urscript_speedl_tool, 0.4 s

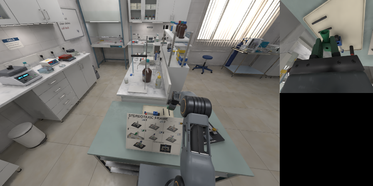R 294 665 596, 2 97 24, -41 23 -88, 24. Base. Camera 830, 0 63 77, 100 0 0

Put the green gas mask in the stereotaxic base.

speedl(in_tool([0.251, -0.014, -0.086, -0.07, 0.23, 0.81]), a=5)
rq_move(255)
set_base([0.000, 0.000, 0.000])
